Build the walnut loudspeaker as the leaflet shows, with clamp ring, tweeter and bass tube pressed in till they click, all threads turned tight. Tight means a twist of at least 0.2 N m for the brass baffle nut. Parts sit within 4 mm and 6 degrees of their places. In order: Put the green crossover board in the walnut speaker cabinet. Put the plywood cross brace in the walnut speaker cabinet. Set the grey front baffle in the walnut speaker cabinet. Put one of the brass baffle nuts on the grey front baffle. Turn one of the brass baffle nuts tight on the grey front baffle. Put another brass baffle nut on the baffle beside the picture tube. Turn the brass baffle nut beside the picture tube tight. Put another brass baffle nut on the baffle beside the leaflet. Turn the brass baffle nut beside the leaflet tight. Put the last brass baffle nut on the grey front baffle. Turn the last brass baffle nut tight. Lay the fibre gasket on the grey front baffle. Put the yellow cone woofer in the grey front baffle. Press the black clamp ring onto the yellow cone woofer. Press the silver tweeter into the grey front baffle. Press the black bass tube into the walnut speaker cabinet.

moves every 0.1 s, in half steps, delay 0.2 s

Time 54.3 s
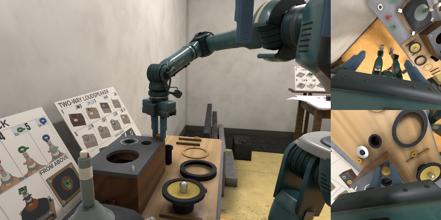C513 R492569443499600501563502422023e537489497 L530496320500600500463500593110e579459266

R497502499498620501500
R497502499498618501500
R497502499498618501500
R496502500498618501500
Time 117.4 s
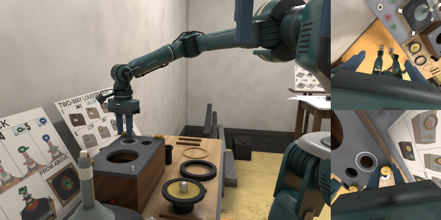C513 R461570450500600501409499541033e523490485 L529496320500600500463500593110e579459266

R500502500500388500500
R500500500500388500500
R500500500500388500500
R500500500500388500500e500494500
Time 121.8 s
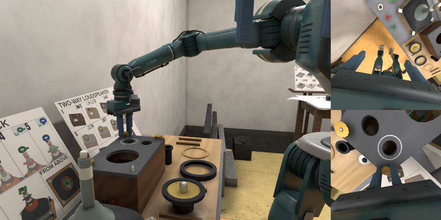C513 R462570450500600501417500444023e523490485 L530496320500600500463500593110e579459266

R498500501502614499500
R499500503502610499500
R499500503500612500500
R499500503500604500500e500494500
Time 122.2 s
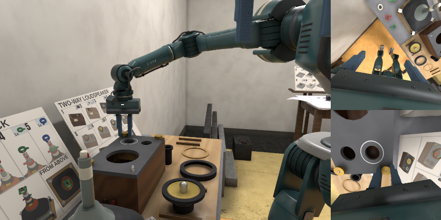C513 R461570450500600501404499526023e523490485 L529496320500600500463500593110e579459267

R499500503500564500500
R499500503500522500500
hold
hold
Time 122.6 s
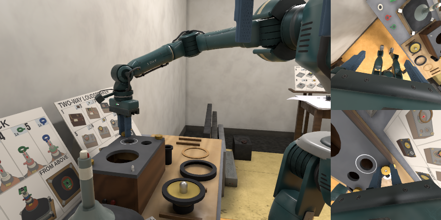C513 R461570450499600501428499570023e523490485 L530496320500600500463500593110e579459266

R501500502500500500510
hold
hold
hold
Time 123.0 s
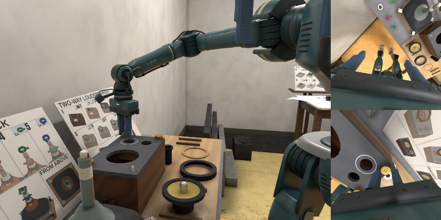C513 R461570451499600501429499570033e523490485 L529496320500600500463500593110e579459266

R500500500500492500500
R500500500500452500500
R500500500500410500500
R500500500500392500500
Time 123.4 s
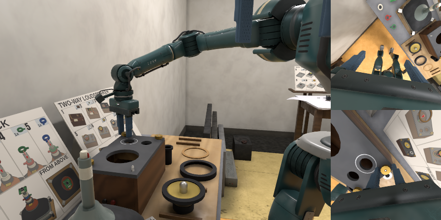C513 R461570451499600501419499558033e523490485 L529496320500600500463500593110e579459266

R500500500500390500500
R499500498500388500500
R500500500500388500500e496496497
R500500500501390502500
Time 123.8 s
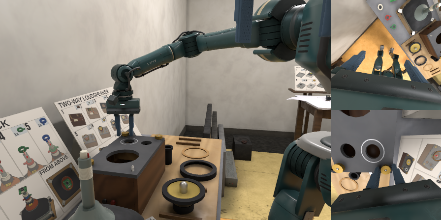C513 R461570450500600501402500478033e523490485 L529496320500600500463500593110e579459266

R500500500501390502500
R500502500500388500500
R500500500500390500500
R500500500500390500500
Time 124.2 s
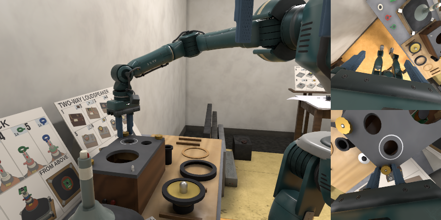C513 R461570450500600501461501408033e523490485 L529496320500600500463500593110e579459266

R500500500500388500500e500494500
R500500500500390500500
R499498498498390501500
R500500500500388500500
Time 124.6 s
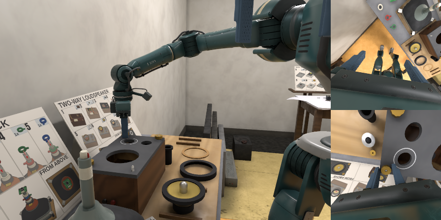C513 R461570450500600501533501405033e523490485 L529496320500600500463500593110e579459266

R501500502500390500500
R500500500500390500500
R500500500500390500500
R500500500500388500500e500494500
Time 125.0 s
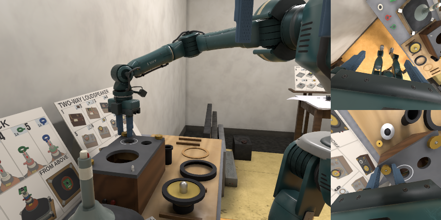C513 R461570451500600501592501461033e523490485 L529496320500600500463500593110e579459266

R500500500500390500500
R499500498500388500500
R500502500500390500500
R498500501500390500500
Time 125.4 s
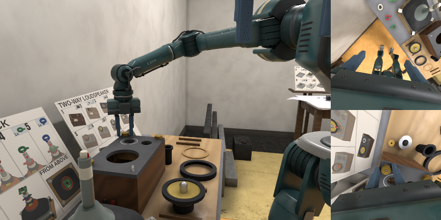C513 R461570450500600501590500544033e523490485 L529496320500600500463500593110e579458266

R498500501500390500500
R500500500500388500500e500496500
R500500500500396500467
R500498500500436500500
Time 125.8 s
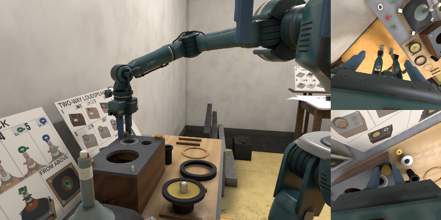C513 R461570451500600501527499596033e523490485 L529496320500600500463500593110e579458266

R503500501500476500500
hold
R500500500500508500500
R500500500499548498500
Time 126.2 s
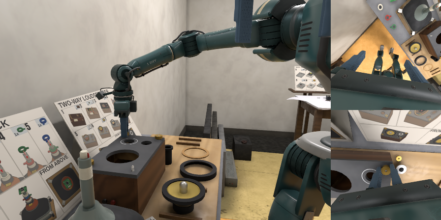C513 R461570450499600501498499600023e523490485 L529496320500600500463500593110e579458266

R500500500499590498500
R500500500500608500500
R500500500500610500500
R500500500500612500500e497494499
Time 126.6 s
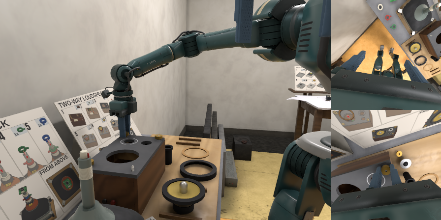C513 R461570451500600501561499580023e523490485 L529496320500600500463500593110e579458266

R500500500500610500500
R500500500500610500500
R499500498500610500500
R499500498499612498500
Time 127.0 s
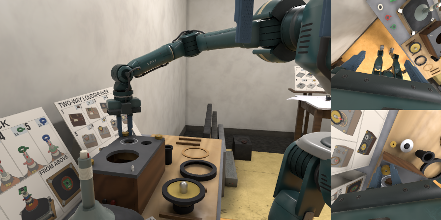C513 R461570451499600501598500518023e523490485 L529496320500600500463500593110e579459266

R499500498499612498500
R499500498500612500500
R497500499500610500500e496496497
R497500499500610500500
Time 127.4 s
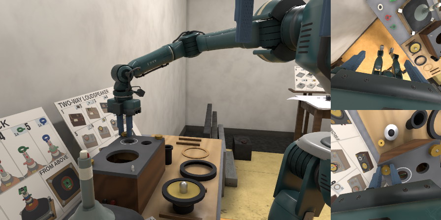C513 R462570451500600501572501430023e523490485 L530496321500600500463500593110e579459266

R497500499500610500500
R497500499500610500500
R497500499500612500500
R498500501500612500500
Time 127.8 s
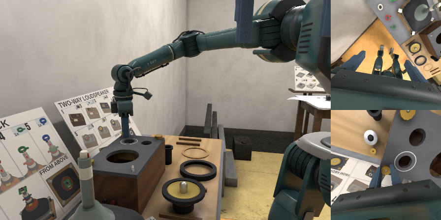C513 R462570450500600501506501400023e523490485 L530496320500600500463500593110e579459266

R496500502500610500500e496496497
R496500502500612500500
R496500502500610500500
R498500501500610500500
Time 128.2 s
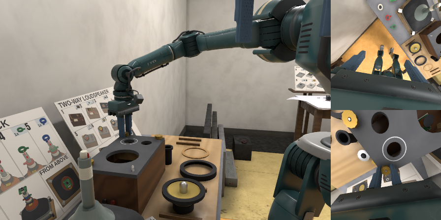C513 R462570450500600501429500430023e523490485 L530496320500600500463500593110e579459266

R498500501500612500500
R499500503499612498500
R499500503499612498500
R499500503500612500500e500494500
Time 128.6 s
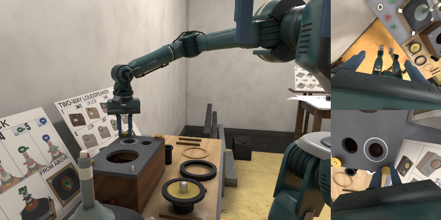C513 R461570450500600501401499516023e523490485 L529496320500600500463500593110e579459266

R499500503500604500500
R499500503500564500500
R501500502500524500500
hold
